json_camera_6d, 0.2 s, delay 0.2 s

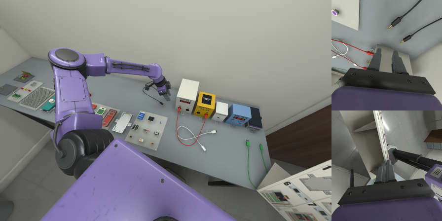R 676 299 244, -39 74 55, -69 16 -71, 2. L 18 -90 732, 37 54 76, 6 -83 56, 32. Base. Head 32 56. Camera 653, 0 -56 -83
{"right": {"position": [0.676, 0.299, 0.244], "rotation": [0.613, 0.656, -0.441, -0.685, 0.163, -0.710], "gripper": 0.002}, "left": {"position": [0.018, -0.090, 0.732], "rotation": [-0.928, 0.164, 0.336, 0.056, -0.827, 0.560], "gripper": 0.032}, "base": [0.000, 0.000, 0.000], "head": [0.561, 0.978]}

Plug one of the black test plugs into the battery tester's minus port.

{"right": {"position": [0.676, 0.299, 0.244], "rotation": [0.613, 0.656, -0.440, -0.683, 0.159, -0.713], "gripper": 0.000}, "left": {"position": [0.011, -0.129, 0.760], "rotation": [-0.853, -0.095, 0.513, 0.395, -0.761, 0.516], "gripper": 0.032}, "base": [0.000, 0.000, 0.000], "head": [0.561, 0.978]}
